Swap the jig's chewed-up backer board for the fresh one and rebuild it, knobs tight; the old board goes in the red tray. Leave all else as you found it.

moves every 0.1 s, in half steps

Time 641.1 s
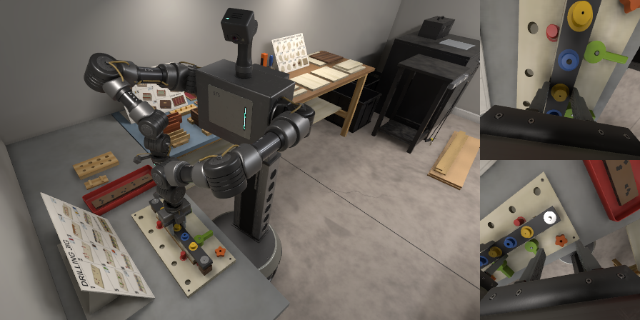C539 R430705453500600500460500592059e388595473 L449723411500600499575500566040e495625385

L504500504
L502502506e498494504
L500502504e498496502
L500500498
L500502498
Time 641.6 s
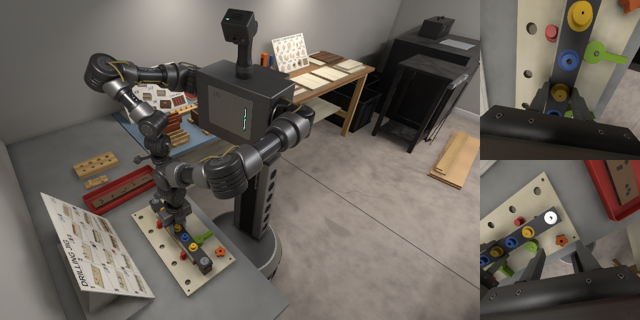C539 R430705453500600500460500592059e388595473 L449724411499600501575500566040e495625385

L500504498
L500504498
R500500500
hold
hold
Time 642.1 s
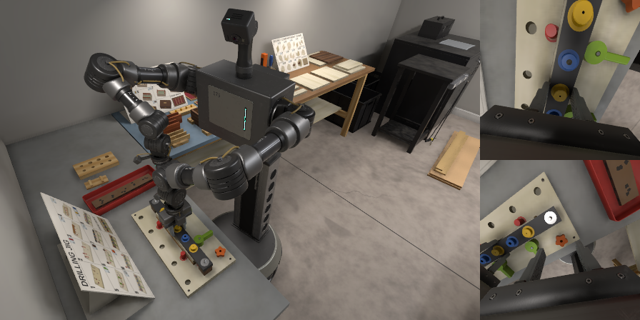C539 R430705453500600500460500592059e388595473 L449725411499600501575500566040e495626385

hold
L500500500498500500516
hold
hold
L502500500498500498500
L502492500
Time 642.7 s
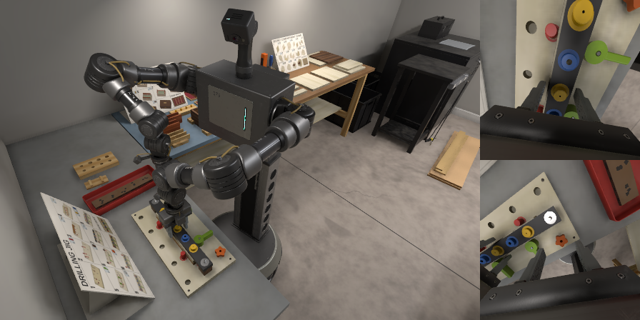C539 R430705453500600500460500592059e388595473 L449725411500600500575500566056e495626385

L500464500500498500500
L506438496500490500500
L525426482500474500500
L549432464500462500500
L570458447500460500500e576466454
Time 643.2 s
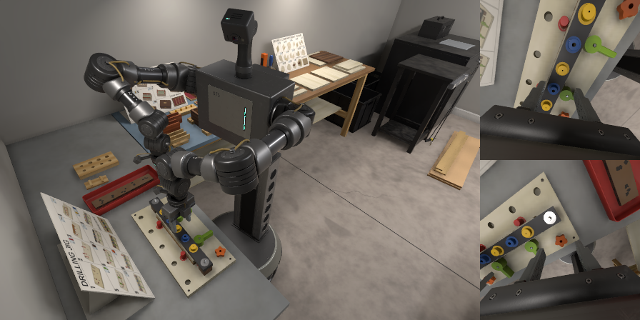C539 R429705453500600500460500592059e388595473 L454711407500600499563501578056e502616380

L583482436500464500500
L589494433502466500500
L587496434502466500500
L585496436500464498500
L579494440500468498500
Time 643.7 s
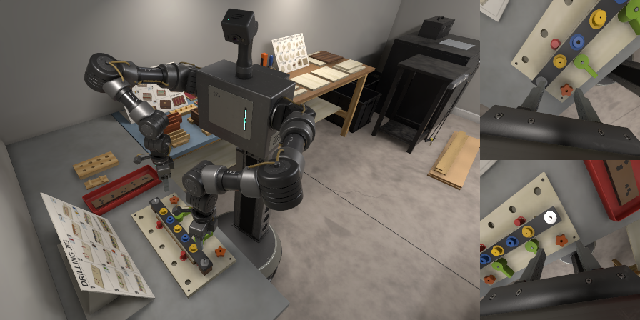C539 R430705453500600500460500592059e388595473 L479708388500600500530500595056e528614368

L564496451500474500500e573490483
L545498467500482500500e551494490
L521500486e522502496
L504500496e506500498
hold
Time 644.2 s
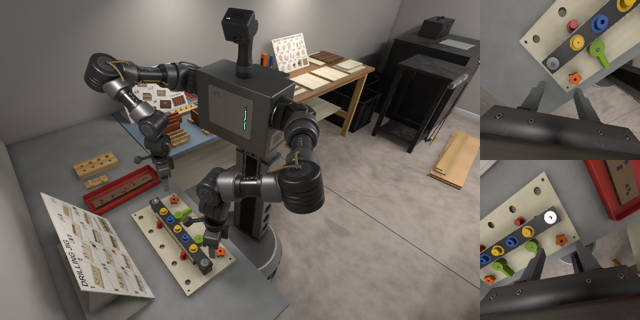C539 R430705453500600500460500592059e388595473 L487707382500600500520500598056e540614365

hold
hold
hold
hold
hold
hold
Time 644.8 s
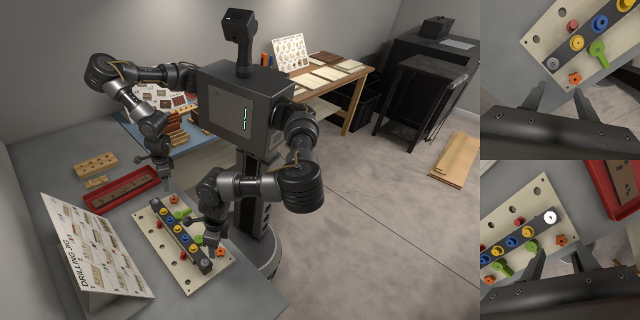C539 R430705453500600500460500592059e388595473 L487707382500600500520500598056e540613365

L482510495500524500500
L467522489500548500500
L465542489500550500500
L471558490498538500500
L482556495498520500500
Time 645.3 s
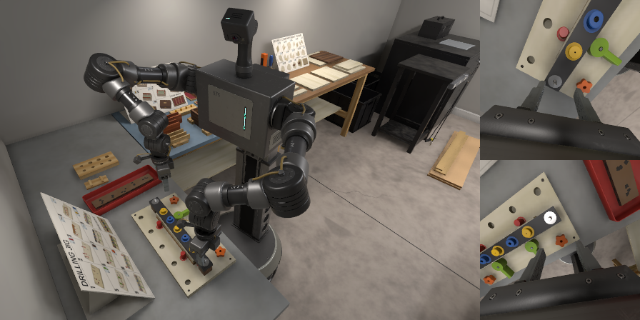C539 R430705453500600500460500592059e388595473 L480717380500600500552500585056e533619366

L496544500500508500500
L502526502
L504510502
L504500504
L504500506
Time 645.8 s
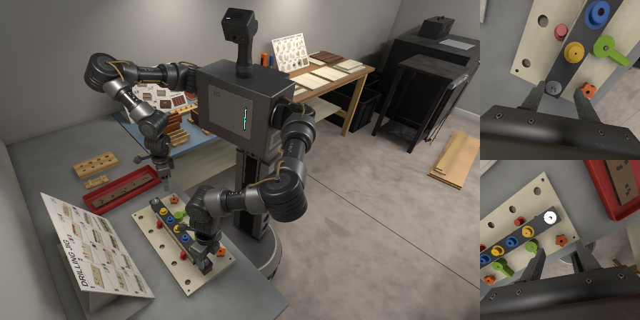C539 R430705453500600500460500592059e388595473 L480722380500600500554500584056e532623366

hold
hold
L498498498
L498492496
L498472498e502476500
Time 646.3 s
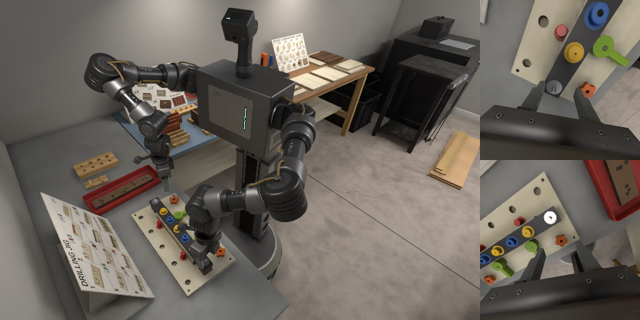C539 R430705453500600500460500592059e388595473 L480721380500600500554500584056e532623366

L502452500500496500500e506460500
L516442505500478500500
L527444508500458500500
L533460509500452500500
L531478508500458500500
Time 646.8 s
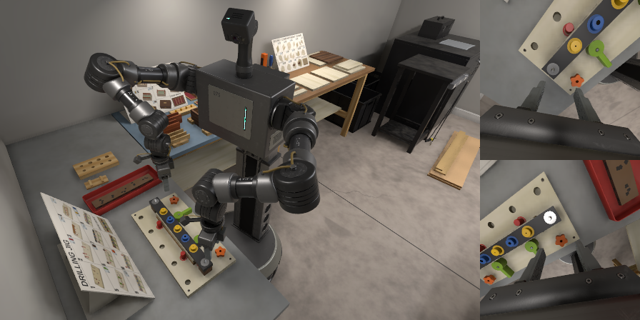C539 R430705453500600500460500592059e388595473 L486708381500600499527501596056e538614365

L520490505500474500500
hold
hold
hold
hold
hold
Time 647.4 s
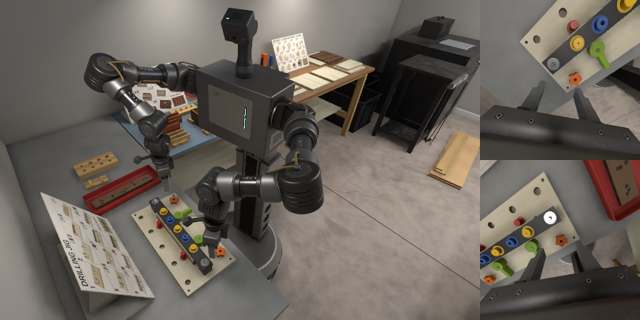C539 R430705453500600500460500592059e388595473 L487707382500600499520501598056e540614365

hold
R510520505 L505516518
R521542510 L511532537
R527564510 L516550547
R525576508 L516564549502498500500e484546501
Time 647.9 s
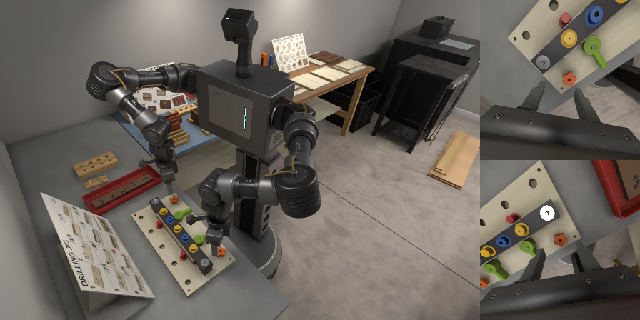C539 R433713455500600500460500592059e389603468 L489713388500600499520501598056e539619365

R518580505e502596478 L509576535e480552500
R508578503e493598491 L505578516
R500564502 L500564504
R498544502 L500546500
R502522502 L502524500
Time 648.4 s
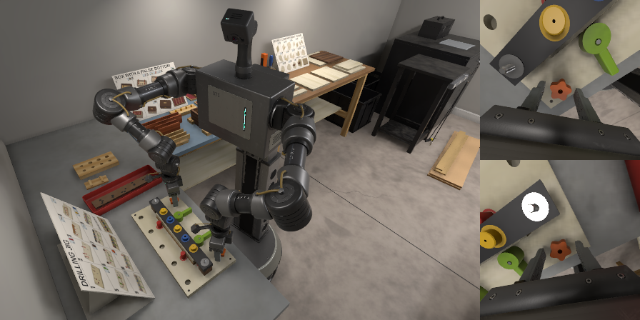C539 R435731455500600500460500592059e389623465 L490731393500600500519500598056e536632365

R502506500
hold
hold
hold
hold
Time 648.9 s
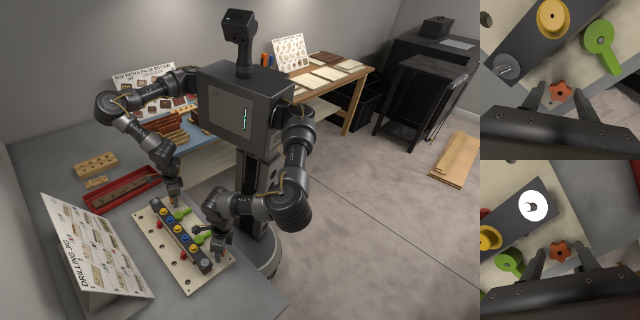C539 R436732455500600500460500592059e389624465 L491732393500600500519500598056e536633366

R500500500500500500460 L500500500500500500460
R500500502500500500460 L500500500500500500460
R500500502500500500460 L500500500500500500460
L500500500498500500460
R500500500500500500460
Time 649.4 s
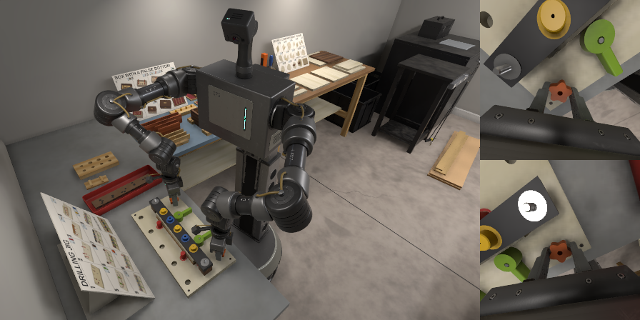C539 R436732455500600500460500592039e389624465 L491732393500600500519500598039e536633366

R500500500500500500490 L500500500500500500500
R502482500500500500490 L500482500
R502452500500500500490 L500452502
R494424496 L496422496
R485406491 L489406485
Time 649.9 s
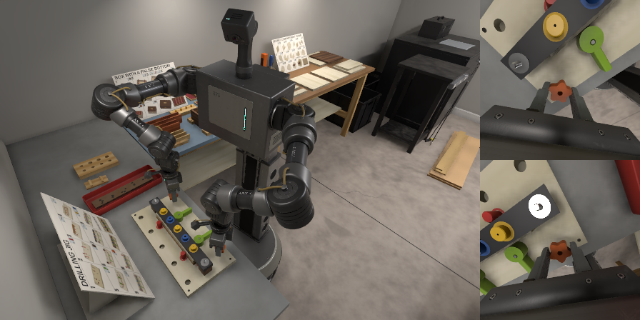C539 R435723455500600500460500592039e388616466 L490723393499600500519501598039e537626365

R461420479 L471420464e498434502
R431456461 L449456438
R423492454 L443492432
R439514463e480504521 L454514444
R465518479e494510506 L474518468
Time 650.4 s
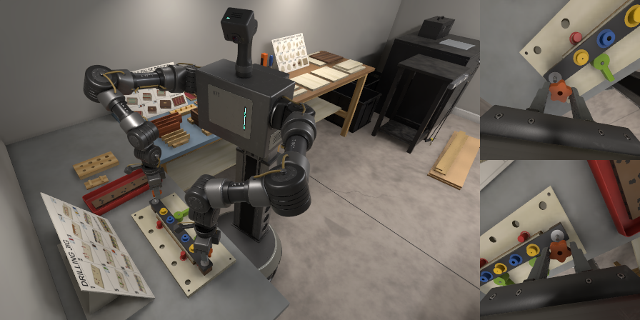C539 R420713446500600500460500592039e382606475 L479714379500600500519500598039e533618366

R488508493e500504500 L495508488
Re500500500
L502498502
hold
hold
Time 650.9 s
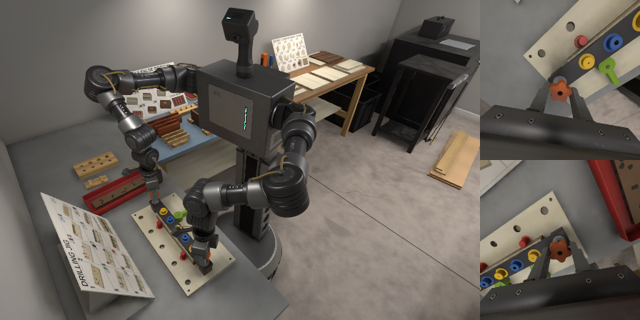C539 R419714445500600500460500592039e381607475 L478714378500600500519500598039e532619366

hold
R502502500 L502502500
R502506500 L502506500
R500508500 L500510500
R498510500 L498510500
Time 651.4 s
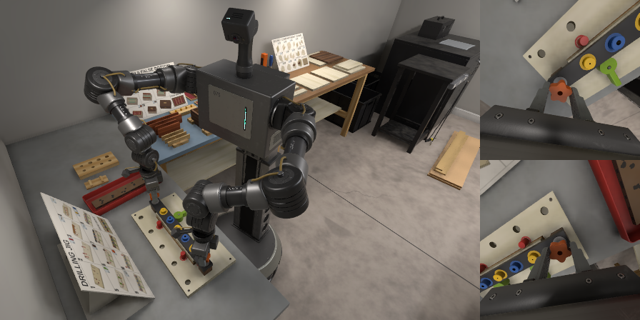C539 R419716445500600500460500592039e381608475 L478716377500600500519500598039e532620366

R498512500 L500510500
R500512500 L500510500
R500510502 L500512500
R500510500 L500512500
R500508500 L500508500
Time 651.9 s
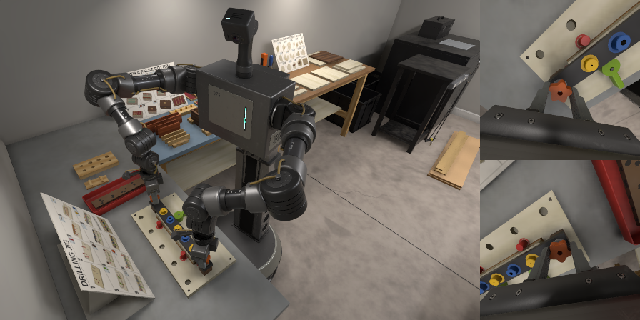C539 R419719445500600500460500592039e381610475 L478719378500600500519500598039e531622366

hold
hold
R500502500500546500500 L500502500498538500500
R500502500500592500500 L500504500498578500500e494484502
R500502500500608500500 L500504500498592500500
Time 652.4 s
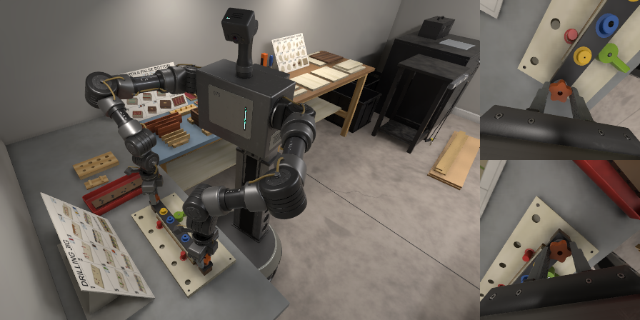C539 R419719445500600500492500600039e380612475 L478719378500600500545500589039e531621367

R500502500500610500500 L500502500498592500500
R500502500500610500500e496512504 L500502500498592500500
R500502500500610500500 L500504500498594500500
R500502502500610500500 L500504500498594500500e492482503
R500502502500610500500 L500504500498594500500
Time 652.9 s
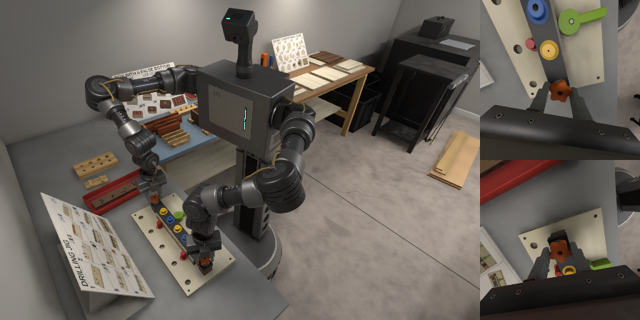C539 R419719445500600500587500550039e379616476 L478719378500600500599500515039e529617367

R500502502500610500500 L500504500498594500500
R500502502500610500500e496514502 L500502500500594500500e492482505
R500502502500610500500 L500502500500592500500
R500502502500610500500 L502504500498592500500e500500500
R500502502500610500500 L502504500500594500500
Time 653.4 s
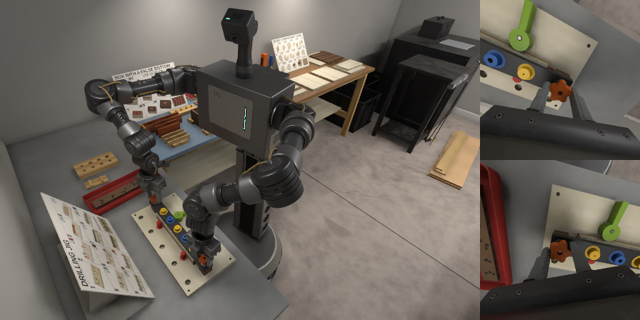C539 R419719445500600500592500461039e377620478 L478719378500600500580500440039e527613368

R500502502500608502500 L502504500500592500500e506506496
R500502502500610500500 L502504500500594500500
R500502502500610500500e498510504 L502504500500592500500
R500502502500610500500 L502504500500592500500e500502500
R500502502500610500500 L502504500500594500500e506510496
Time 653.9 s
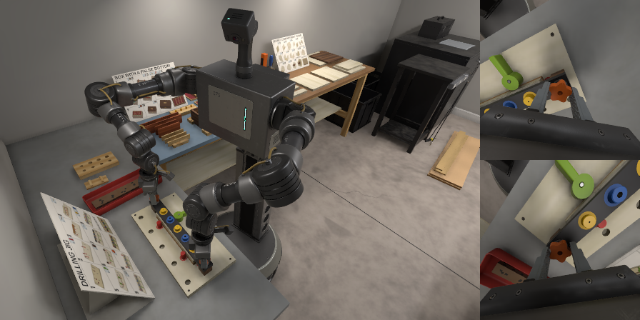C539 R419719445500600500504500400039e376623479 L478719378500600500498500400039e527613368

R500502502500610500500 L502504500500594500500
R500502500500610500500e500502500 L502504500498592500500e500502500
R500502500500610500500e504492498 L502504500498592500500e506508496
R500502500500610500500 L502504500500594500500
R500502500500610500500e498508502 L502502500500594500500e500502500
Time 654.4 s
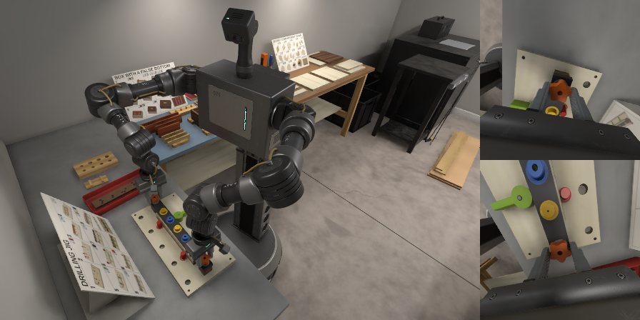C539 R419719445500600500416500445039e376624479 L478719378500600500422500437039e527613368

R500502500500608500500 L502502500498594500500
R500502500500608502500e500500496 L502502498500594500500
R500502500498602502500e502490496 L500502498500586500500
R500502500500564502500 L500502498498552500500e496498502
L500502498500518500500
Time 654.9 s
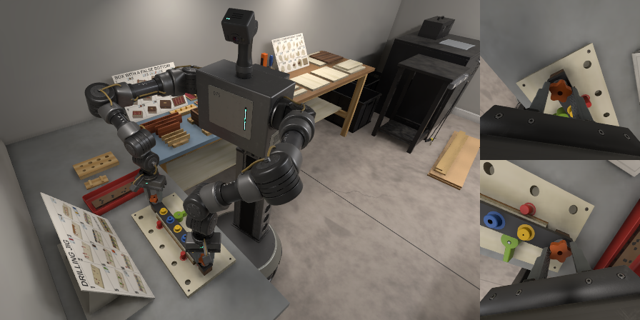C539 R419719445500600500402500522039e376624479 L478719378500600500400500499039e526612369

R500502500500502500500 L500502498500504500500
hold
hold
R500502500500500500511 L500502498500500500511
hold
hold
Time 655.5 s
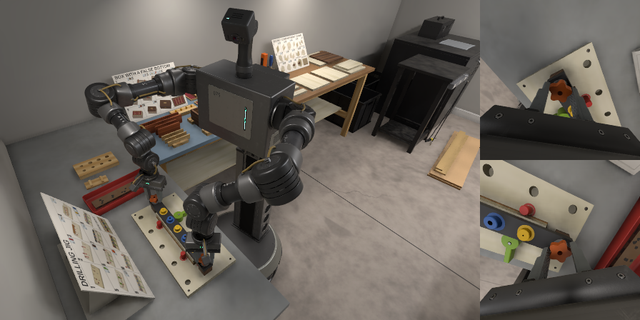C539 R419719445500600500403500522043e376624479 L478719378500600500400500501041e526612369

R500502500
R500500500500492500500 L500500500500492500500
R500498500500454500500 L502500502500454500500
R500498500500414500500e502484496 L502498502500414500500
R502498500500396500500 L500498500500396500500
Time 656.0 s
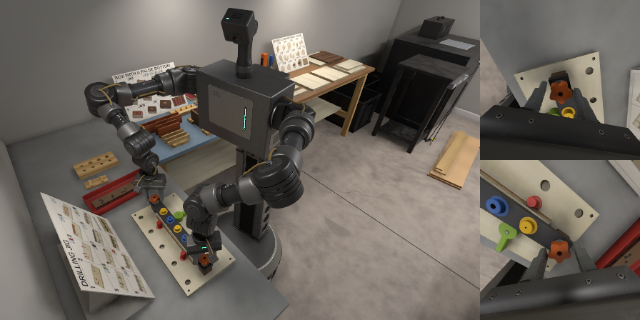C539 R419719445500600500401500489050e376623479 L478719378500600500405500468050e527614368

R502498500500392500500 L500500500500392500500
R500500500500392502500e504484494 L500500500500392500500
R500498500500394500500 L500498500500394500500
R500498500502394500500 L500498500500394500500
R500500500500394500500e506484494 L500500500500394500500
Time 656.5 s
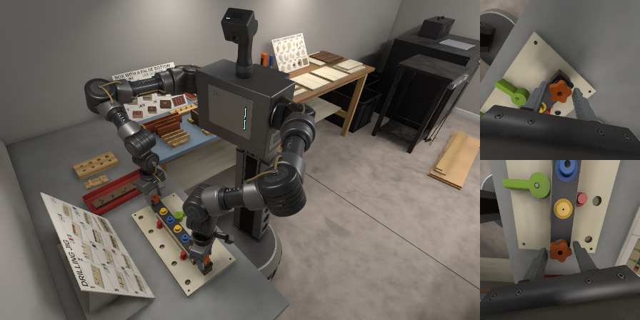C539 R419719445500600500456500410050e378619477 L478719378500600500477500403050e530619367

R500500500500392500500 L500500500500392500500e508514497
R500498500500392500500 L500500500500392500500
R500500500500392500500 L500498500500394500500
R500500500500394500500 L500500502500394500500
R500500500500394500500e509482493 L500502502500394500500e504514496
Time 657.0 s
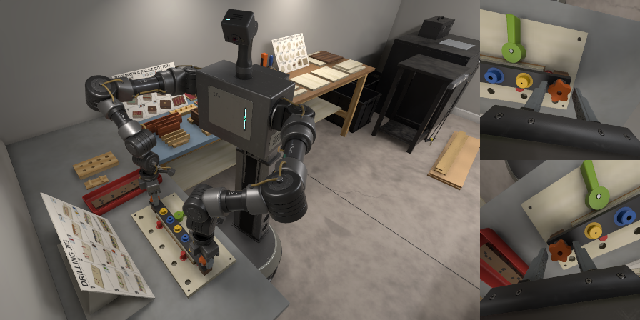C539 R419719445500600500553500415050e379615476 L478719378500600500570500429050e532624366

R500500502500394500500 L500502500500394500500
R500500500500392500500 L500500500500392500500e498502498
R500500500500392500500 L500500500500392500500e496492500
R500498500500394500500 L500498500500394500500
R500500502500392500500e498504502 L500500502500392500500e500502500
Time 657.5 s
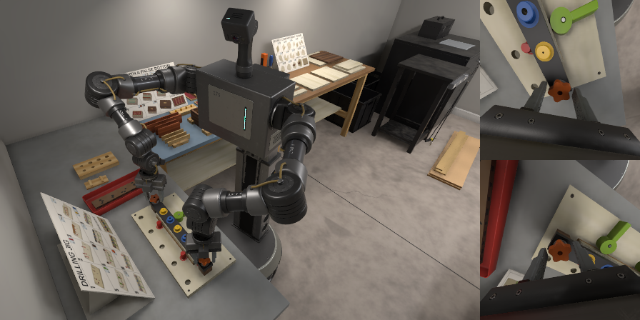C539 R419719445500600500600500500050e381611474 L478719378500600500598500521050e533625366

R500500500500392500500 L500500500500392500500e496494500
R500500500500392500500 L500500500500392500500
R500500500500394500500e502494498 L500500500500392500500e500502500
R500500502502394500500e496510504 L502500500502392500500e496496500
R500500500502392500500 L500498500502392500500
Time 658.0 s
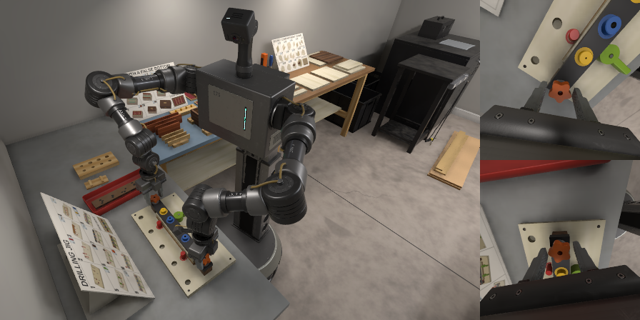C539 R419719445499600500554500584050e381612475 L478719377500600500534500594050e532625366

R500500500500392500500 L500500502500392500500e502506500
R500498500500394500500 L500500500500394500500e498496500
R502500500500392500500 L500500500500394500500
R500500500500394500500 L500500500500394500500e502508500
R500500500500400500500 L500500500500400500500
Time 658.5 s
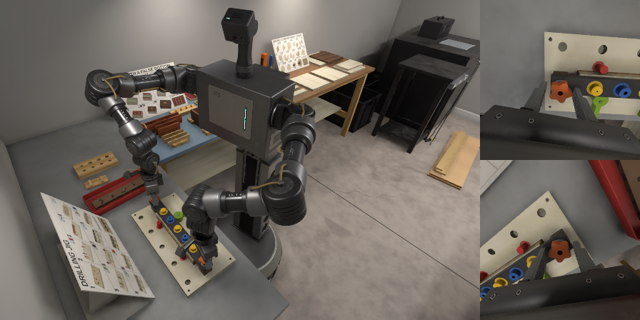C539 R419719445499600500458500591050e382609474 L478719378500600500439500579050e532626366

R500500500502436500500 L500500500500436500500
R500500500500478500500
hold
hold
R500500502500500500460 L500498502500500500460
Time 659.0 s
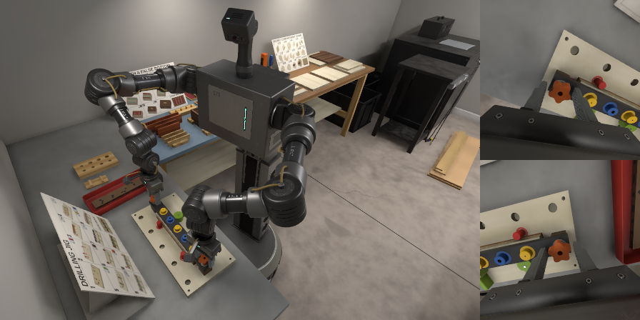C539 R419719445499600500434500575050e383608473 L478719378500600500419500559050e533628366

R500500502500500500460 L500500500500500500460
R500500500500500500460 L500500500500500500460
R500500500502500500490 L500500500500500500460
R500500500500508500490 L502500500500508500500
R500500500500546500490 L502500500500544500500
